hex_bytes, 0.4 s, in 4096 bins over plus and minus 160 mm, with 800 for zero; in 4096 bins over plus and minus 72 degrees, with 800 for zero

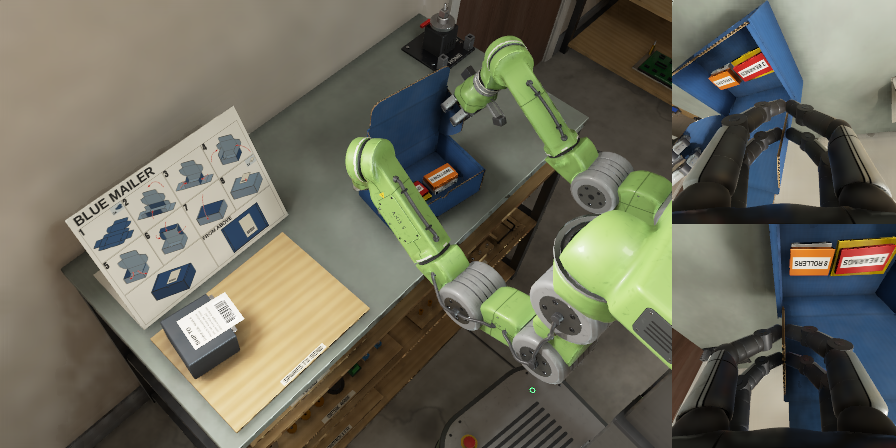R 275 1149 1072, -23 92 33, -82 0 -58, 0, tips 18 -7 143, 18 7 143, -18 6 143, -18 -7 144. L 83 1171 905, 9 85 51, -98 17 -12, 0, tips 18 8 146, 18 -5 147, -18 -8 145, -18 10 145. Base. Camera 1338, 0 83 55, 100 0 0

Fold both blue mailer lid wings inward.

8368158078177D4844FFF80080080080080080080080080080080080080D7958227B77DE760FF68008008008007FC80C800800800800800800800800800
